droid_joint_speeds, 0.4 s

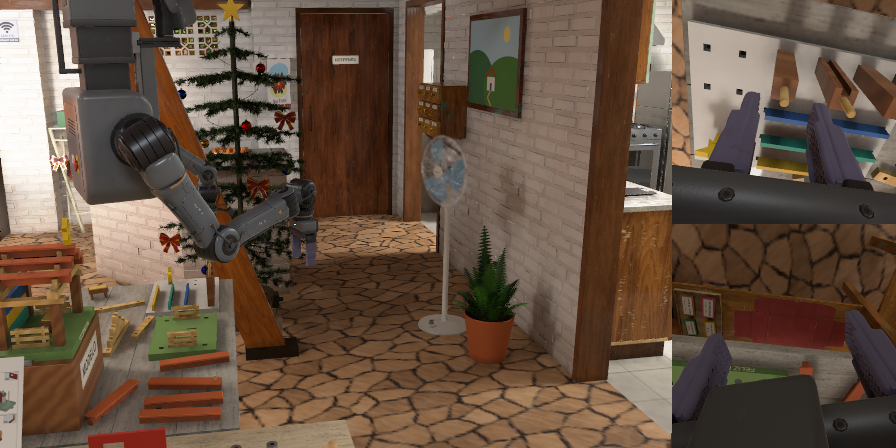R joints 27 -12 -24 77 2 -107 25, 534 -4 1080, 0 0 -100, 0 -100 0, 94. L joints 75 67 -115 70 -52 6 -102, 414 583 982, -1 0 -100, -31 -95 0, 39. Torso joints 647. Base. Camera -289 -1816 1692, 44 86 -25, 89 -46 -1

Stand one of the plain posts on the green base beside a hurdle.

[0.00, 0.00, 0.00, 0.01, 0.00, 0.00, 0.00, 0.00, -0.19, -0.14, -0.01, -0.19, 0.17, 0.06, 0.01, 0.59, 0.000, 0.000, 0.000, 0.000]
